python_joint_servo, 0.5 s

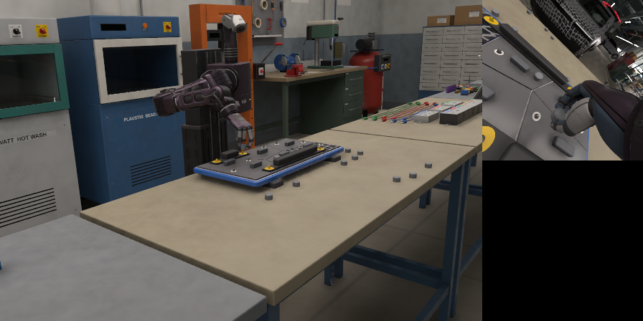R joints 120 111 -111 110 73 -65 16, 353 -503 101, 0 0 -100, 97 -26 0, 18, tips 13 22 104, 20 52 105, 5 53 105, -8 35 52, -18 34 47. Torso joints 628. Base. Camera 1049 -1898 468, -44 86 -26, 89 45 -3
arm.servo_j([2.103, 1.946, -1.938, 1.925, 1.266, -1.135, 0.287])
arm.gripper.move(0.018)
arm.move_thumb(0.013, 0.022, 0.104)
arm.move_index(0.020, 0.052, 0.105)
arm.move_middle(0.005, 0.053, 0.105)
arm.move_ring(-0.008, 0.035, 0.052)
arm.move_little(-0.018, 0.034, 0.047)
torso.move(0.628)
base.move(0.000, 0.000, 0.000)

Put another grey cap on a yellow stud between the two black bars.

arm.servo_j([2.090, 1.944, -1.958, 1.971, 1.238, -1.117, 0.337])
arm.gripper.move(0.003)
arm.move_thumb(0.013, 0.027, 0.103)
arm.move_index(0.020, 0.050, 0.105)
arm.move_middle(0.005, 0.051, 0.104)
arm.move_little(-0.017, 0.034, 0.047)
